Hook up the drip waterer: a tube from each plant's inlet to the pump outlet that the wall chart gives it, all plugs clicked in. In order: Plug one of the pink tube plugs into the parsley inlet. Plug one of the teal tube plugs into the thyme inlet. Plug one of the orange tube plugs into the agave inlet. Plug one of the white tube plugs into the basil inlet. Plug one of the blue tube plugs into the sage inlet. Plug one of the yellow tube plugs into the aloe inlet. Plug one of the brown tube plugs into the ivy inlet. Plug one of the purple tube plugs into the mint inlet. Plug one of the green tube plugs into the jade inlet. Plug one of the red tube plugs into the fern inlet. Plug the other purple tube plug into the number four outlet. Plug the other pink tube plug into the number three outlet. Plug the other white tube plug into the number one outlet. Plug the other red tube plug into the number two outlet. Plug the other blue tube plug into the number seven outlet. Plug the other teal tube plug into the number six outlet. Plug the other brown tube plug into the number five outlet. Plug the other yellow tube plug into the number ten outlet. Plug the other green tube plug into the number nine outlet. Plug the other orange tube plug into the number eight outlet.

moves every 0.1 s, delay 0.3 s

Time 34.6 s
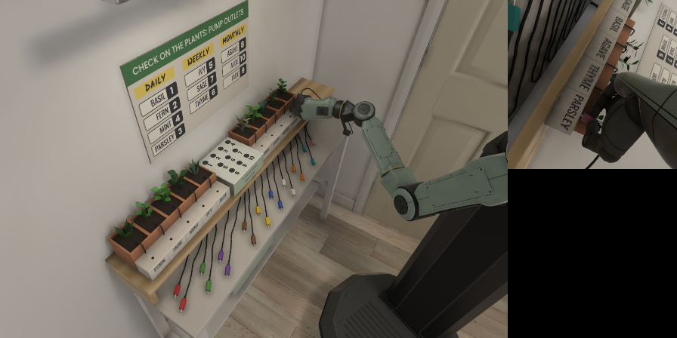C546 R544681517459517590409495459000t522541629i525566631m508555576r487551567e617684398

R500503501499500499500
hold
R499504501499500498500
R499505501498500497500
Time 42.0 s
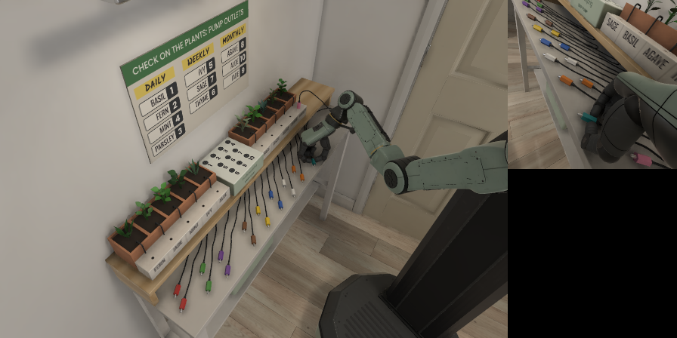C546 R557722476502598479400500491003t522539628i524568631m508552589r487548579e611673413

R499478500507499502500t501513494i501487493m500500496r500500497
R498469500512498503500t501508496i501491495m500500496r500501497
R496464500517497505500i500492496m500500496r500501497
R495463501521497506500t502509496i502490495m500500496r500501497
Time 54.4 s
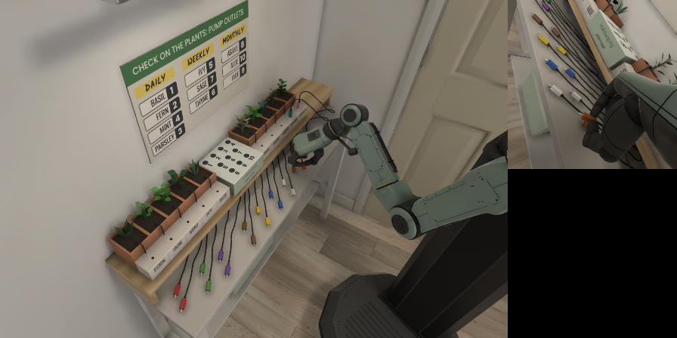C546 R544706457492598520401494489000t521542628i524567631m508553578r487550570e613688386

R489475514522495506500
R487478516522495506500
R486480518523496507500
R487482521522496507500
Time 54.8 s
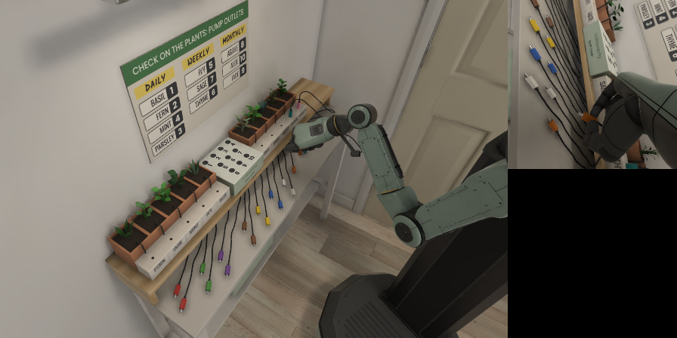C546 R540692463480584550403490478000t521542628i525567631m508554576r487551568e615690381

R487486523522495507500
R488490525522495506500
R489494526521495506500
R490497526520496506500
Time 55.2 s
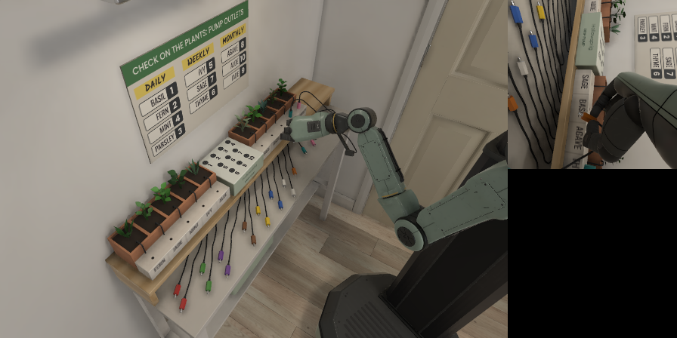C546 R533682472469561573406490468000t521542628i525567631m508554576r487551568e615691379

R492501524518496506500
R495503518513497504500
R497503512508499502500
R499502505
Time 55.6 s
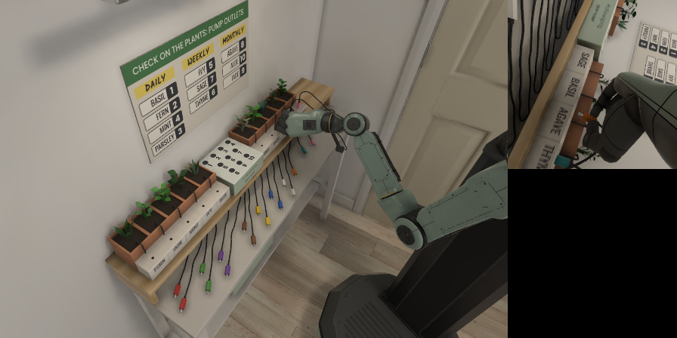C546 R527677484459532585409493459000t521542628i524567631m508554576r487551568e615690380

R500501501501500501500t504516492i504483488r500501499
hold
hold
R500501500501500501500
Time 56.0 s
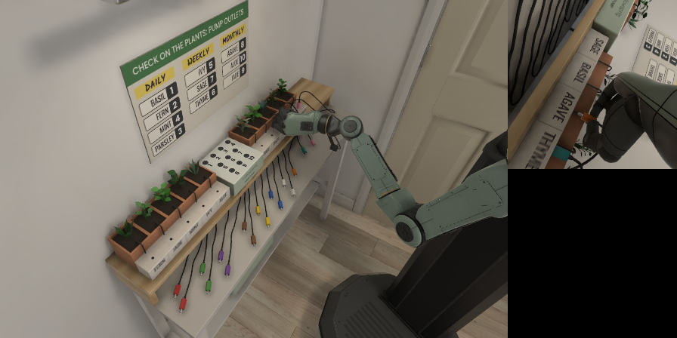C546 R526678489455519588411496455000t521542628i524567631m508554576r487551568e615690381

R500502500501500502500
R500503500501500502500
R500504500502500502500
R500506500
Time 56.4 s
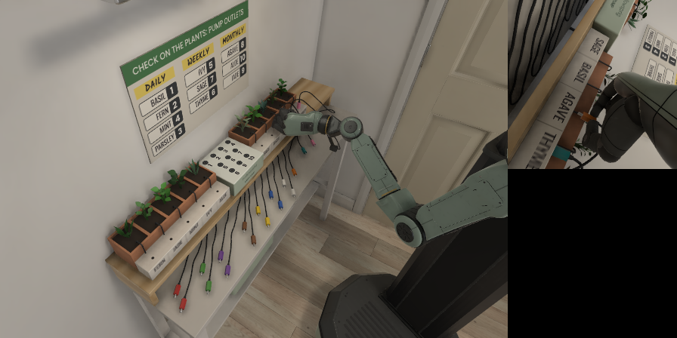C546 R525678489455517588411495455000t522542628i525567631m508554576r487552567e616690381

R500507500
R500506500
R500507500
hold
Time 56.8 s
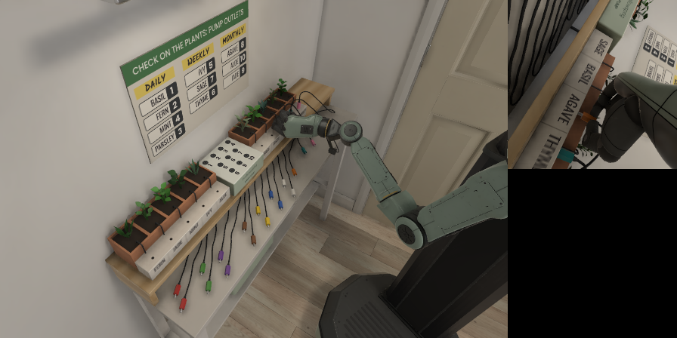C546 R525680490455514588411493455000t522542628i525567631m508554576r487552567e616691380

hold
hold
R499504500500500499500
R499505499500500498500
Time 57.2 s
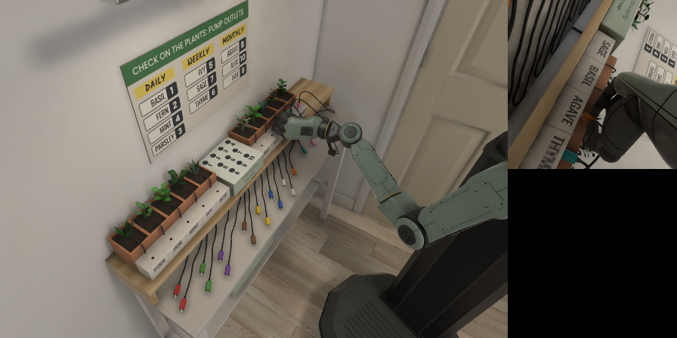C546 R526681490455514588411493455000t522542628i525567631m508554576r487552567e616691380

R499505499501500497500
R499506500501500497500
R499508500
R499509500500500498500
R500510500
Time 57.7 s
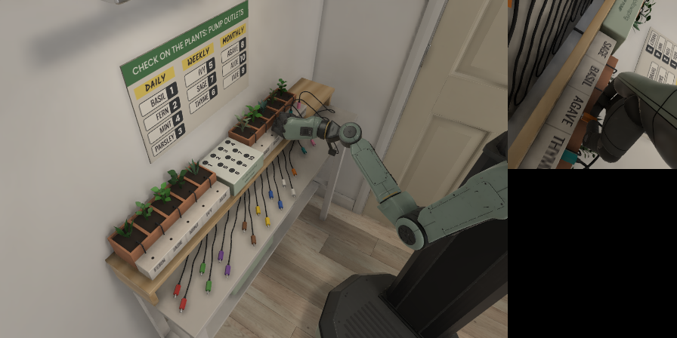C546 R525681489455514588411495455000t522542628i525567631m508554576r487552567e616691380

R500511500
hold
R499508501
R500508500
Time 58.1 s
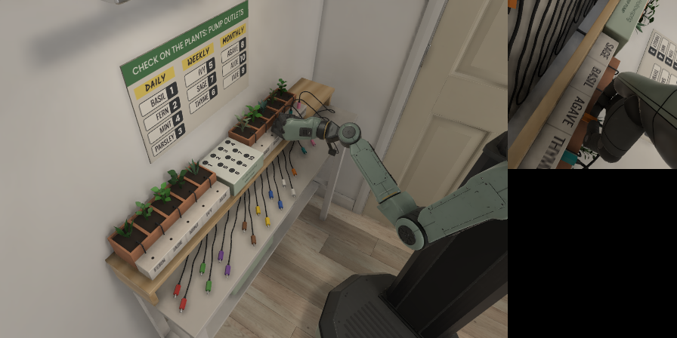C546 R525682489456514589410497456000t521542628i524567631m508554576r487552567e616691379

hold
hold
R500505500
R500502500
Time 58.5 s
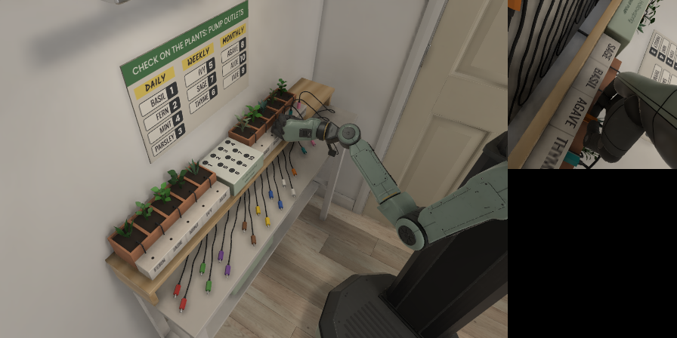C546 R525683489456514589410497456000t521542628i524567631m508554576r487552567e616691379

R500499500
R500496500
Rt505516493i504482487
hold
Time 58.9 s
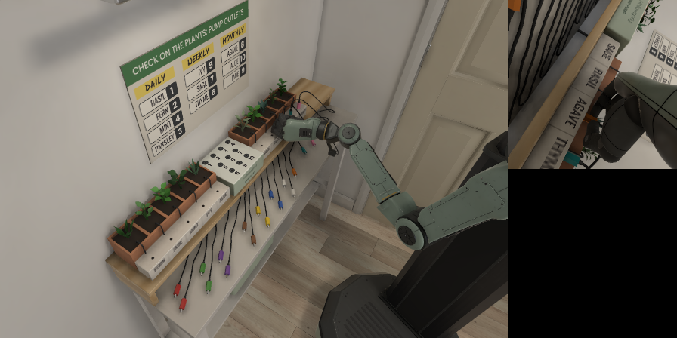C546 R525683489456515588410498456000t521542628i525567631m508554576r487552567e616691379

R500497500
hold
R500498500
R500502500
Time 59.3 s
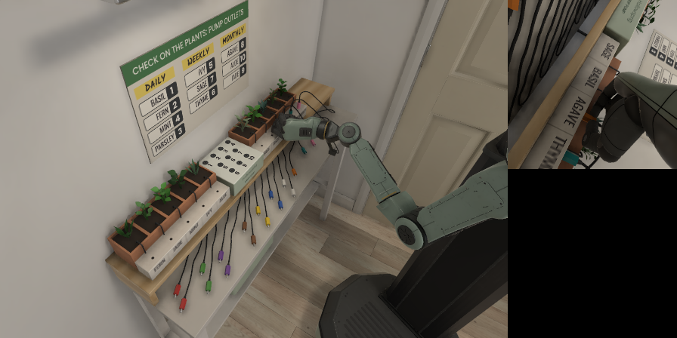C546 R525682489456515588410498455000t523542628i525567631m508554576r487552567e616691379

R500506500
R500508500
R500509500t502512495i502486491
R500506500t502504498i501495497
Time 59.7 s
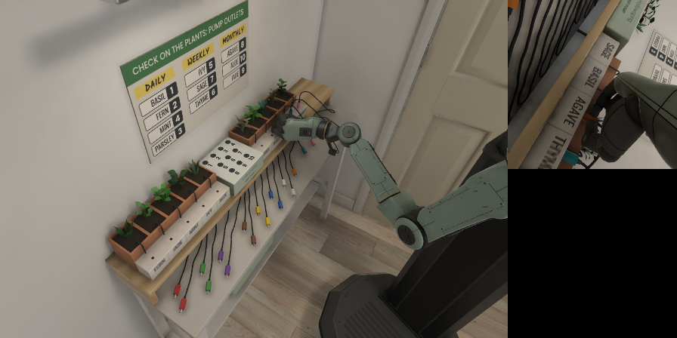C546 R525682489456515588410498456000t523541628i525567631m508554576r487552567e616691379

R500504500t501499500i499500500
R501503501i497501499
R500501501t501499500i499501500
Rt500498500i499501500
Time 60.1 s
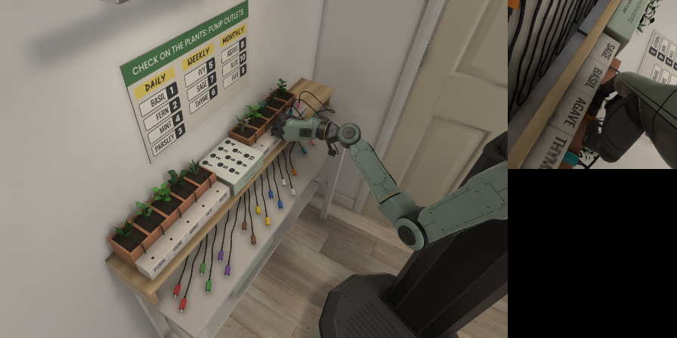C546 R525682489456514589410497456000t522541628i529567631m508554576r487552567e616691379

R501500499t500496500i499503500
R501499496t500495500i499505500
R503499493t500499500i499502500
R506498488499500500500t500497501i499505500m500499506r500498505
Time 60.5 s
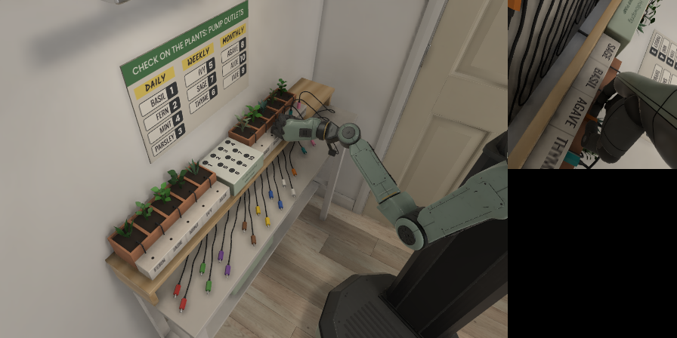C546 R525683489456515588410498456002t523540628i525568631m508554576r487552567e616691379

R508497484497500499500t500496501i499507500m500498509r500496508
R509498481493501498500i499506500m500498509r500497508
R509503478488501496500t499499500m500500507r500499507
R507507476483502495500r500500505
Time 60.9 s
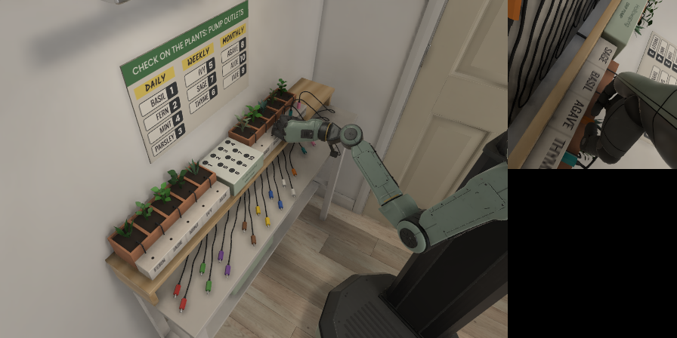C546 R527682486456515588410498455007t523536628i524573631m508553577r487551568e617692377

R506510476480503493500t500501500m500501503
R505512477479504493500
R504513478478504493500
R504515478477503492500
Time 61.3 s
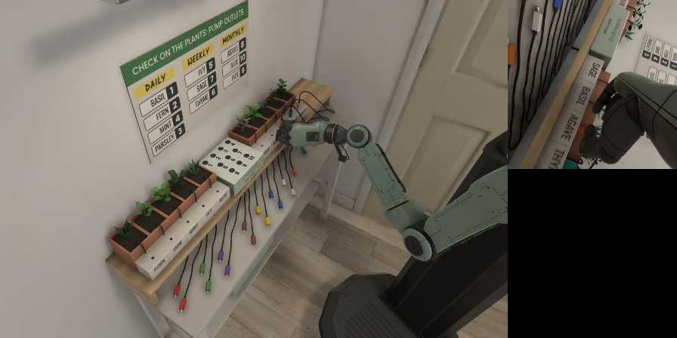C546 R531684477459533585409495458013t522533629i523579631m508552588r487548578e620693372

R503515478477503492500
R502515478477503493500
R502516478477503493500
R502518479477503492500
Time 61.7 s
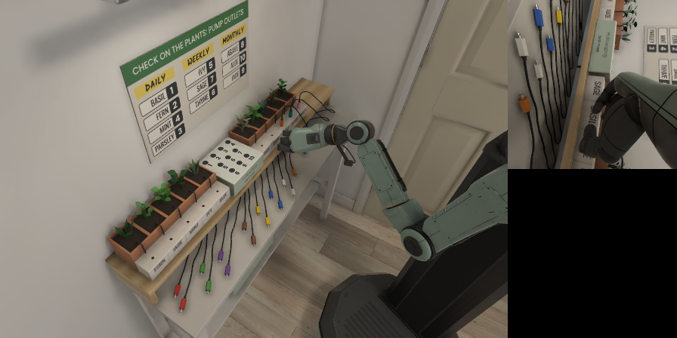C546 R533691466469563571407493465013t523534629i523579631m508552589r487548579e618692373

R501518479477503492500
R501518479476503492500
R501519480476504492500
R501520482477504493500
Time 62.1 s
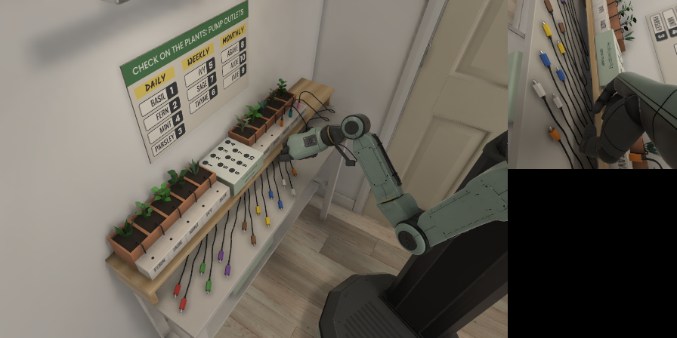C546 R535700455480586546404492473013t523534629i523579631m508552589r487548579e615691377

R501521483478503493500
R501521486480503493500
R500519488482502494500
R500514493487502496500
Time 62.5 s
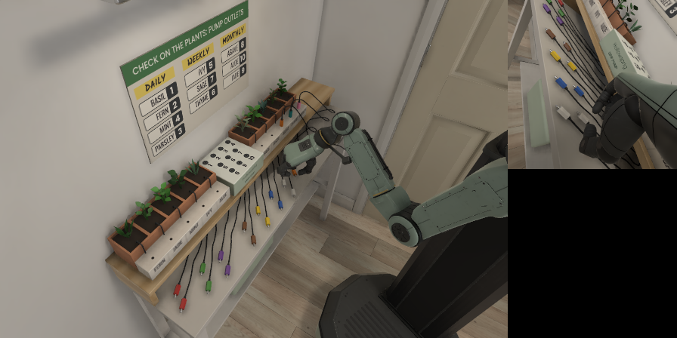C546 R536709444493599514402496481013t523534629i523579631m508552589r487548579e611689382

R500509497493501498500
R500504499497500500500
R500500499499500500500
hold
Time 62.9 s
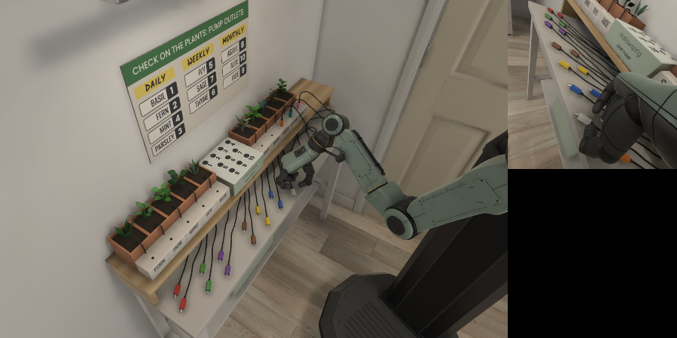C546 R537717438502599487401500485013t523534629i523579631m508552589r487548579e609687386

hold
R499502500500501500500
R498504499500502500500
R498507499500503500500
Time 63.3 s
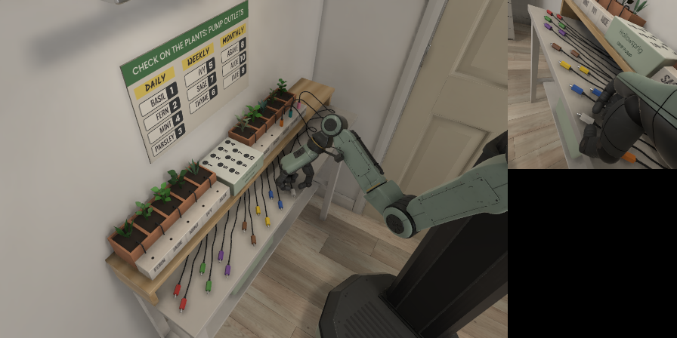C546 R537718438503599485401500485013t523534629i523579631m508552589r487548579e608687387

R498508499500503500500t499502500i500498500
R498508499t500505500i501495500
R499506500i501495500
R500504500i501495500
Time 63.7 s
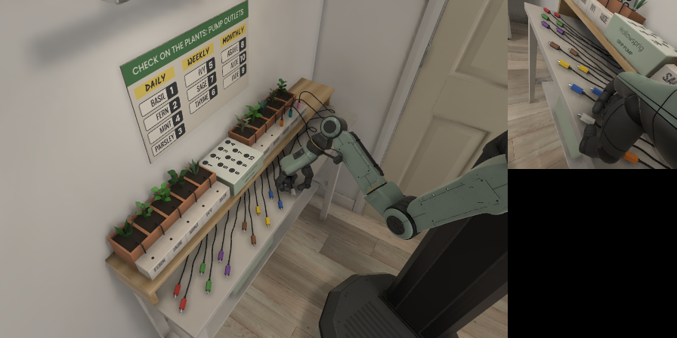C546 R536720438502599484401500488013t523534629i523579631m508552589r487548579e609687386

Ri501495500
Rt499501500i500495500
Rt500502500i500495500
Rt500498500i500499500
